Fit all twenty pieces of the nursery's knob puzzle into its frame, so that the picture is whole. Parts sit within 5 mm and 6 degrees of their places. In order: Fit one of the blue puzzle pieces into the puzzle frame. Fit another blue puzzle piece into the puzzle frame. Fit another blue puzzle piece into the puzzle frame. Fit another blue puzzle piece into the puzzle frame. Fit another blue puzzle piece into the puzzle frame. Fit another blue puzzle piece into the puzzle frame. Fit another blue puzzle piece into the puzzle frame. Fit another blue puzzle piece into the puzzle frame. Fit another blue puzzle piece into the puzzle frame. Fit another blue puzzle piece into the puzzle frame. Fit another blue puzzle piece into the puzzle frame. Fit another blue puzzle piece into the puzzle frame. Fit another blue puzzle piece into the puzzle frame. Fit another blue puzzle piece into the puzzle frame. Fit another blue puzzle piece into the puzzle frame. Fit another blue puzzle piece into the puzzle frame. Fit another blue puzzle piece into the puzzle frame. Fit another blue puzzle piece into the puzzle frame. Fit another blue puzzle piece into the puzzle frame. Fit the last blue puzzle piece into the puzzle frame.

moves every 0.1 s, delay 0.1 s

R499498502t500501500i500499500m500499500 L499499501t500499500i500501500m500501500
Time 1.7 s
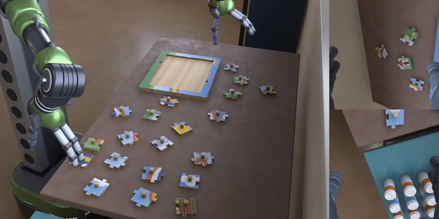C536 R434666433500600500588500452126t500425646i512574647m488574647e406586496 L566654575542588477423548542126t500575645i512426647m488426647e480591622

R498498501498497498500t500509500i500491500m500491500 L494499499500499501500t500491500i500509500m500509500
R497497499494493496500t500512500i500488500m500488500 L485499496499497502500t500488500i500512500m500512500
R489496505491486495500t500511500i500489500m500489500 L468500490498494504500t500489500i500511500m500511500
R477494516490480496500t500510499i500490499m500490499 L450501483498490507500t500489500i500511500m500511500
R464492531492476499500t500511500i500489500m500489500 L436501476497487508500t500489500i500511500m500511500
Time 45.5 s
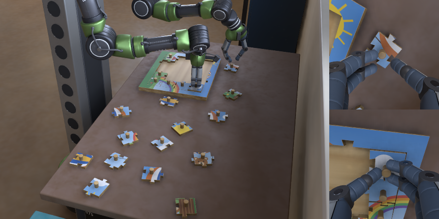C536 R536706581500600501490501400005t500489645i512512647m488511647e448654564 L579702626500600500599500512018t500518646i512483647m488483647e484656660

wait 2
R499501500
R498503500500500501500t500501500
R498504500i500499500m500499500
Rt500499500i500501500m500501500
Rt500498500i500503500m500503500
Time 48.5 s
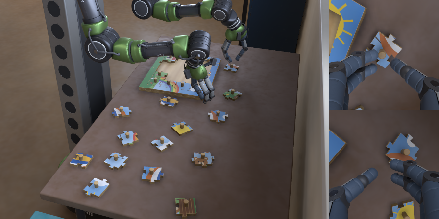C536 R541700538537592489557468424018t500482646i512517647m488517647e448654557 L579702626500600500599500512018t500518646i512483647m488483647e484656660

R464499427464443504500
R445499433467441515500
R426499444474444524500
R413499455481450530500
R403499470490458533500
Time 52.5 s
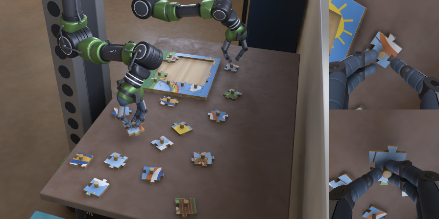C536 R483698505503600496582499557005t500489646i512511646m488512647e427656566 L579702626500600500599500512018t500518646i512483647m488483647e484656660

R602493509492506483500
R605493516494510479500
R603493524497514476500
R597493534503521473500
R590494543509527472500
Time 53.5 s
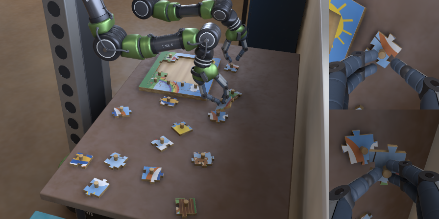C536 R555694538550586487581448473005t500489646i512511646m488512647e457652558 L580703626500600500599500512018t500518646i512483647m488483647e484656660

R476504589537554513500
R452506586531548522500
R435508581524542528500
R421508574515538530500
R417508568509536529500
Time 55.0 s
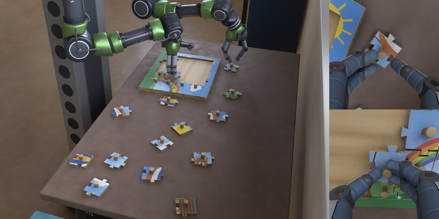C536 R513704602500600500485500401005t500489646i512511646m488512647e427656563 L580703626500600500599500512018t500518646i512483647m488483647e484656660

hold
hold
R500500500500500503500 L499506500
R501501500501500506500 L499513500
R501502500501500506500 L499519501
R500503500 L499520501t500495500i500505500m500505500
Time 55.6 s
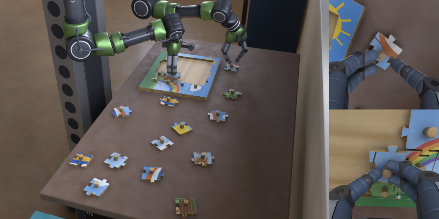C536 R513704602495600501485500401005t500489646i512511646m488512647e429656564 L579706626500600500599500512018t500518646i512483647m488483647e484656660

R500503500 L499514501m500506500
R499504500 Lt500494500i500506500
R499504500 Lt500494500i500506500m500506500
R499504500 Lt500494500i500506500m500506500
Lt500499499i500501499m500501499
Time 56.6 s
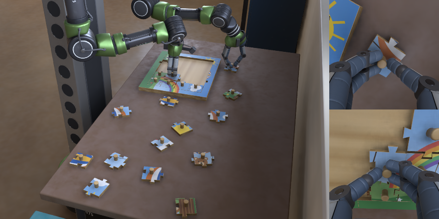C536 R513707602494600501485500401005t500489646i512511646m488512647e430656564 L579710626500600500599500512005t500512646i512489647m488489647e484656661

Rt500501500i500499500m500499500
Rt500499500i500501500m500501500
R499500500t500498500i500502500m500502500
Rt500496500i500504500m500504500
Rt500495500i500505500m500505500
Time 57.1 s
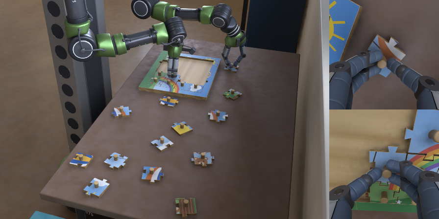C536 R513708602495600501488500401009t500487646i512513646m488514647e430656564 L579710626500600500599500512005t500512646i512489647m488489647e484656661

Rt500494500i500505500
Ri500503500m500502499
hold
hold
L499497500
R499499500 L499488500
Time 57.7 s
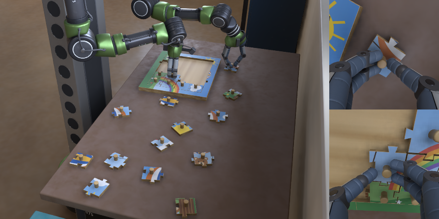C536 R513708602495600501488500401019t500481646i512517646m488517646e430656564 L579710626500600500599500512005t500512646i512489647m488489647e484656661

R499497500 L498477499
R499491500 L494469497
R499485499 L487468493
R499480494500501500500 L471477484500499500500
R498479486500502500500 L454488475500498500500
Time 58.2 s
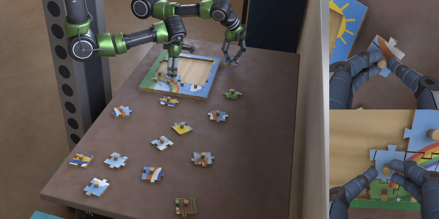C536 R513705602495600501488500401019t500481646i512517646m488517646e430656564 L577700625500600500599500512005t500512646i512489647m488489647e482656661

R495485467499505500500 L440496467500497500500
R493492448499508499500 L432498463500496500500
R492497431499511499500 L429499461500496501500
R491499422499512499500 L428500461500496501500
R491500417499512499500m500499500 L429500462499496501500
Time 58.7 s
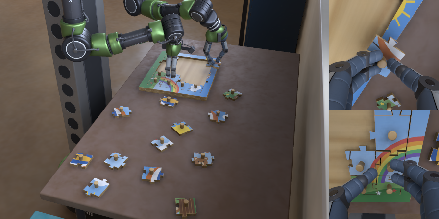C536 R511700583496600501478500403019t500481646i512517646m488517646e423656564 L551698610501600501599499516005t500512646i512489647m488489647e475655670

R491500416498512499500 L433501464499496501500
R491500416498513499500 L446505471499497501500
R491500416498513499500 L461511479500498501500
R491500415498513499500 L478515489
R491500415498513499500 L490516495500499501500
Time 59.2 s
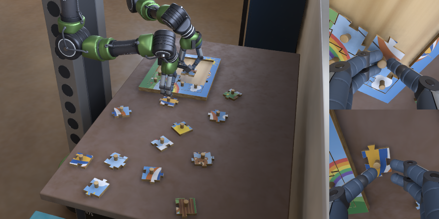C536 R507700548498600501460500408018t500481646i512517646m488517646e425656567 L528700598501600500598499521005t500512646i512489647m488489647e477655673

R491500415498513499500 L497511498
R491500416499512499500 L499506500
R491502418499512499500
R491504422499512499500
R493506437499510499500
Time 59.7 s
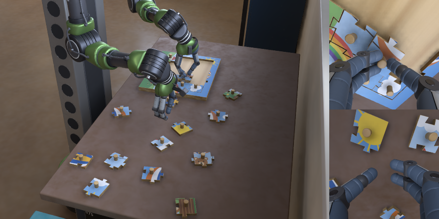C536 R504700513500600501444501417018t500481646i512517646m488517646e436655558 L527704597500600500598500521005t500512646i512489647m488489647e477655673

R495506455499507500500
R497504475
hold
hold
hold
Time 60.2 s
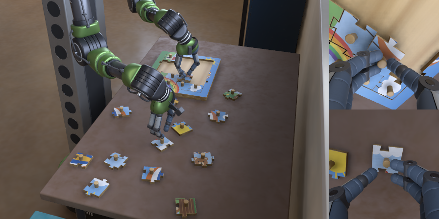C536 R502702498500600501438501422018t500481646i512517646m488517646e439655552 L527704597500600500598500521005t500512646i512489647m488489647e477655673

hold
hold
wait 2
L501500501
hold
hold
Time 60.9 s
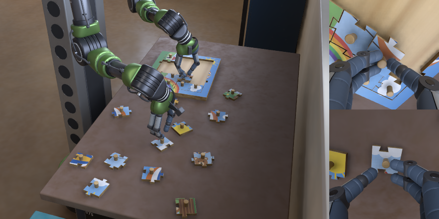C536 R502702498500600500438500422018t500481646i512517646m488517646e439655552 L527704597500600500598500521005t500512646i512489647m488489647e477655673

hold
R500506500 L498499501500500496500
R500513499 L498500501501500493500
R499518499 L498501501
R499519500t500506499i500496500m500497500 L498502501
R499514501i500495500m500496500 L499503501
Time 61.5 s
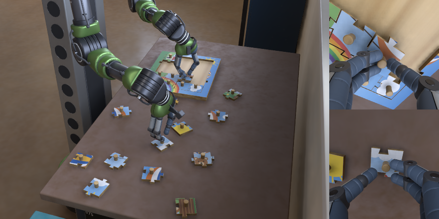C536 R502707497500600501438500422018t500481646i512517646m488517646e439655552 L527704597506600501598494521005t500512646i512489647m488489647e478655674

Rt500506499 L499504501
Rt500505500i500495500m500496500 L499505501
Rt500504500i500495500m500496500 L499504501
Rt500502500i500495500m500496500 L499503501
Ri500499500m500499500
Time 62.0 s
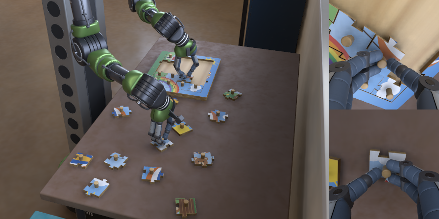C536 R502710497500600500438500422006t500489646i512511647m488512647e439655552 L527706597506600501598494521005t500512646i512489647m488489647e477655674

Ri500500499m500500499
hold
hold
hold
hold
L499502501500501499500
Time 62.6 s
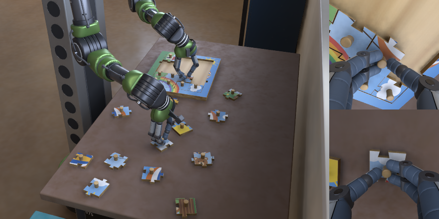C536 R502710497500600500438500422006t500488646i512511646m488512646e439655552 L527707597506600501598494521005t500512646i512489647m488489647e477655674

L499504501500501498500
Lt500499500i500501500
Lt500501500i500499500m500499500
Lt500502500i500497500m500497500
Lt500504500i500496500m500496500
Lt500505500i500495500m500495500
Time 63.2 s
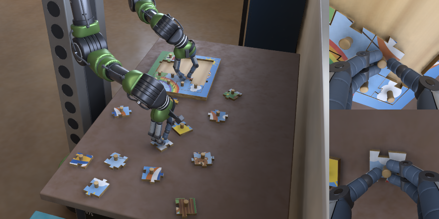C536 R502710497500600500438500422006t500488646i512511646m488512646e439655552 L527708597508600501598492520008t500513646i512488647m488488647e477655675

Lt500505500i500496500m500496500
Lt500503500
hold
L499500500
hold
L499499500
L500497501
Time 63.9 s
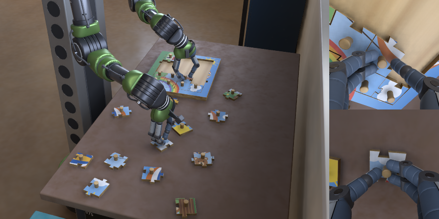C536 R502710497500600500438500422006t500488646i512511646m488512646e439655552 L526708597508600501598492520018t500518646i512483647m488483647e478655675

L500488501
R499497500 L500479501500499500500
R499488500 L503472502499496500500
R500477501 L508471504499490500500
R501470507 L519479509498478500500
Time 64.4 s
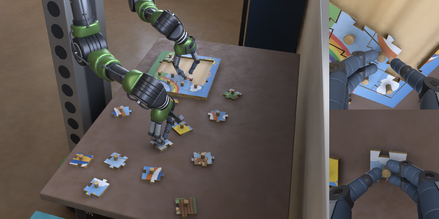C536 R502708497500600500438500422006t500488646i512511646m488512646e439655552 L527701598508600501597492523018t500518646i512483647m488483647e478655674

R502469516499498500500 L530488514498466500500
R504477534500496500500 L540496518497455500500
R507487552500494500500 L546499520496450500500
R509495569500493500500 L554499517494449498500
R511499578500492500500 L562499514492451496500
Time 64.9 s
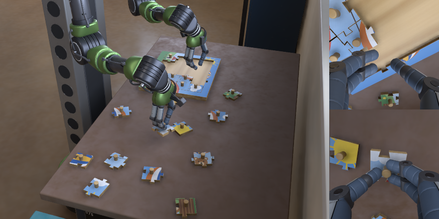C536 R504698509500600500441500419006t500488646i512511646m488512646e435656559 L542697603507600500570495571018t500518646i512483647m488483647e482656662

R511499582500491499500 L571499510489454493500
R511500584501491499500 L577499508487456491500
R511500584501491499500 L581499508485456490500
R511500584501491500500 L582499510483455490500
R512500583501491500500 L581499513481452491500
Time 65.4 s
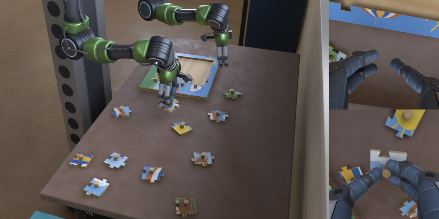C536 R509698544500600499452499412006t500488646i512511646m488512646e424656567 L573697607519598490510508599018t500518646i512483647m488483647e498654649

R512500584501491500500 L578499515480449492500
R512500584501491499500 L574499518478445495500
R511500584501491499500 L568499520477442497500
R511500584501491499500 L561499523477438501500
R511499584501491500500 L553499525478436504500
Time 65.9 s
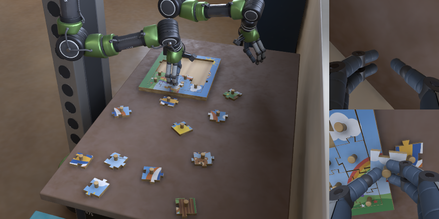C536 R515698579500600499464499407006t500488646i512511646m488512646e424656564 L606697613538591484440537571018t500518646i512483647m488483647e519647645

R512499584501491500500 L543498529480435509500
R512500584501491500500 L533498531482435514500
R512500585502491500500 L522498533485438519500
R512499584502491500500 L513498534489441523500
R512499582501491499500 L504498535493447526500
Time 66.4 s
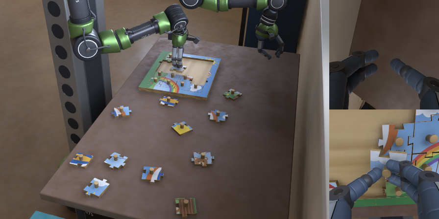C536 R521698617499600499478499402006t500488646i512511646m488512646e438655567 L623697627529596496407527475018t500518646i512483647m488483647e538636650

R511500577501491499500 L499497534496451527500
R508505562501493499500 L506498530496454522500
R506509544501495500500 L515498525497455514500
R504513524 L520498518499463507500
R502514510 L517498512500472503500
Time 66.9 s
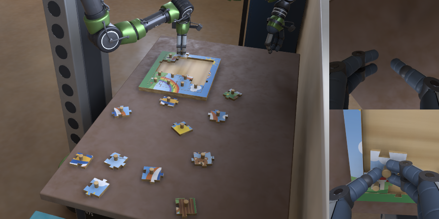C536 R524700641500600499488499401006t500488646i512511646m488512646e450653577 L626697638502600500436501423018t500518646i512483647m488483647e552625658

R500510502 L511498506500484501500
R499505500
hold
hold
hold
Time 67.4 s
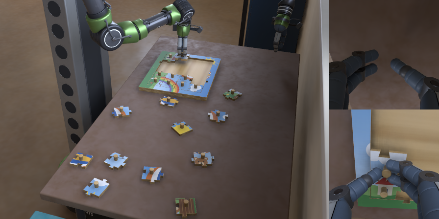C536 R525704642500600500488500401006t500488646i512511646m488512646e451653577 L630697641500600500452500412018t500518646i512483647m488483647e554622659

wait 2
L497498499
hold
L497498499
hold
L498498499
hold
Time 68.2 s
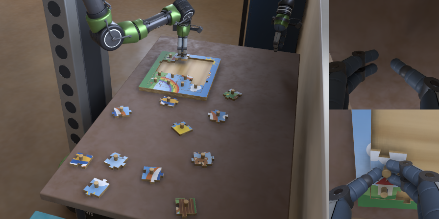C536 R525704642500600500488500401006t500488646i512511646m488512646e451653577 L630697640500600500452500412018t500518646i512483647m488483647e553623659

hold
R499500499505501499500
R498500498509501498500
R498502497509501498500
R498502498
R499503499
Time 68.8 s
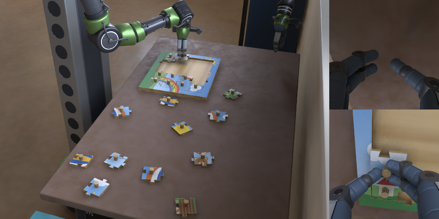C536 R525704642502600508487509401006t500488646i512511646m488512646e448654575 L630697640500600500452500412018t500518646i512483647m488483647e553623659

R499504500
R499505500
R499504500
R499503500
hold
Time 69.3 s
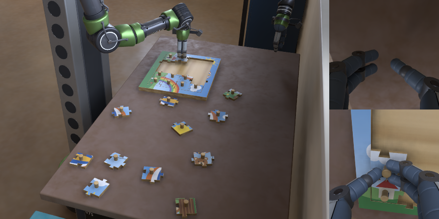C536 R525706642502600509487509401006t500488646i512511646m488512646e448654575 L630697640500600500452500412018t500518646i512483647m488483647e553623659

hold
hold
R498501499
R498503499500501499500
Rt500501500
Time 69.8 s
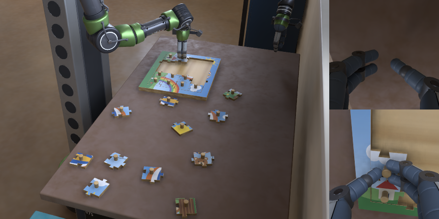C536 R525707642502600509487509401006t500488646i512511646m488512646e447654575 L630697640500600500452500412018t500518646i512483647m488483647e553623659

Rt500499500i500501500m500501500
R499500500t500497500i500503500m500503500
Rt500496500i500504500m500504500
Rt500495500i500505500m500505500
Rt500496500i500503500m500502500
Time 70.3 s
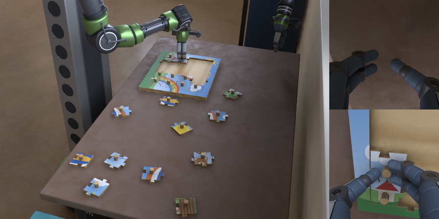C536 R525708642503600509486509401013t500485646i512515646m488516646e447654574 L630697640500600500452500412018t500518646i512483647m488483647e553623659

Rt500497500i500502500
L498499499500501500500
L495499494500506500500
R499497499 L490499488500514500500
R499491499 L482499477500527500500
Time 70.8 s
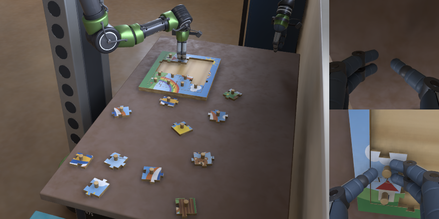C536 R525707642503600509486509401018t500482646i512517646m488517646e447654574 L628697638500600500444500417018t500518646i512483647m488483647e553623658

R499485498 L476500467500539499500
R499480493500502500500 L479500456501546495500
R500480484500504500500 L487500449501549489500
R502485464500510501500 L493499444501551485500
R504492444500516501500 L495500442502553484500
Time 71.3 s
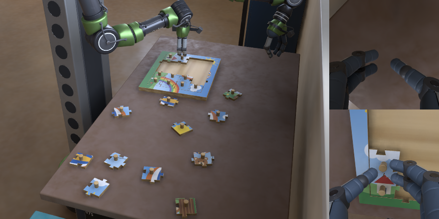C536 R525700637503600509482509402018t500482646i512517646m488517646e445654573 L623697621510599498407509464018t500518646i512483647m488483647e550625647

R503497426500521502500m500500501 L491500441503556484500
R502499418500524502500 L486500441504558486500
R499500415499525502500 L478500442505561489500
R496500415499526502500 L472500445507562492500
R493500417498526502500 L464500448510562495500
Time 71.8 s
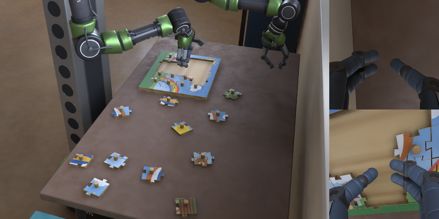C536 R526700604503600508450508414018t500482646i512517646m488517647e432656564 L617698596524596488415526546018t500518646i512483647m488483647e541629633

R489500418498526502500 L458500452511561498500
R486500420498526502500 L451500457513560501500
R483500421499526502500 L446500461514557504500
R480500423499526502500 L441501466514554506500
R477500425498526502500 L440501469514551508500
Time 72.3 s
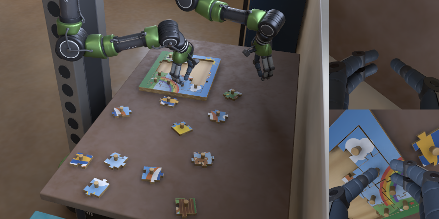C536 R520700570502600507421506439018t500482646i512517646m488517647e420655565 L596698578512599490482512598018t500518646i512483647m488483647e527634623

R473500427498526502500 L442501470512550508500
R470500429498526502500 L447500469510550506500
R466500431498526502500 L454501464506552504500
R463500432498526502500 L460501460504554502500
R460500434498526502500 L465501456501555500500
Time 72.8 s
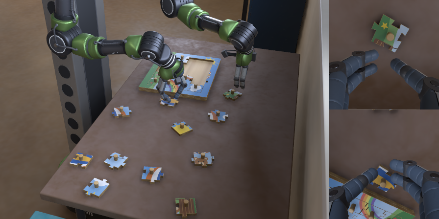C536 R507700540502600505404503472018t500482646i512517646m488517647e414654573 L575699564500600500554500584018t500518646i512483647m488483647e514639618

R457500435498526502500 L466501455500556500500
R453500437498526502500 L467501455500556500500
R450500439498526502500 L467501456500556500500
R447500441498526502500 L468503457499554500500
R444500443498526502500 L469505459499551500500
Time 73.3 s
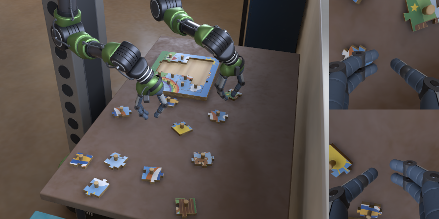C536 R488700513502600504401501510018t500482646i512517646m488517647e417653581 L560700544500600501598500518018t500518646i512483647m488483647e504642618

R440499444498526502500 L475507467499541500500
R437499446498526501500 L482507477499529500500
R433500447498526501500 L490505488499516500500
R430500450498526502500
R428502452498526502500 L499500500
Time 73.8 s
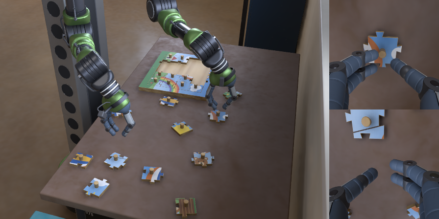C536 R461700490502600502412501547018t500482646i512517646m488517647e426654582 L553703535500600501597500477018t500518646i512483647m488483647e501643617

R430504456498524502500
R442506466499519502500
R457507476499514501500
R475505487499508501500
hold
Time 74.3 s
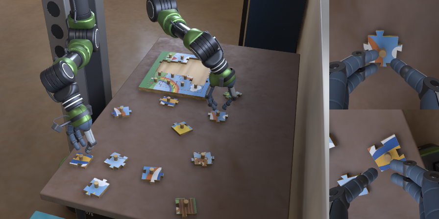C536 R439702477501600500427501568018t500482646i512517646m488517647e431655574 L553702534500600500597500477018t500518646i512483647m488483647e501643618

hold
hold
hold
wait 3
L500499502
L501499503
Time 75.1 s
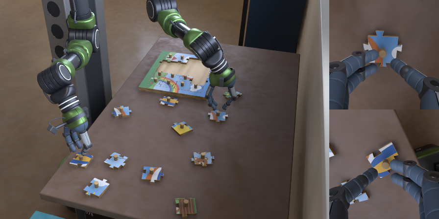C536 R438703476500600500427500569018t500482646i512517646m488517647e431655574 L553702534500600500597500477018t500518646i512483647m488483647e501643618

hold
L500500502
hold
hold
L500506501
L500513502
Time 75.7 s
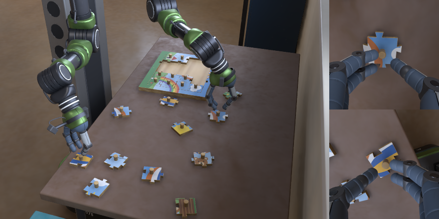C536 R438703476500600500427500569018t500482646i512517646m488517647e431655574 L554703535500600500597500477018t500518646i512483647m488483647e501643618

L500519502
L500519502
L500513501
hold
hold
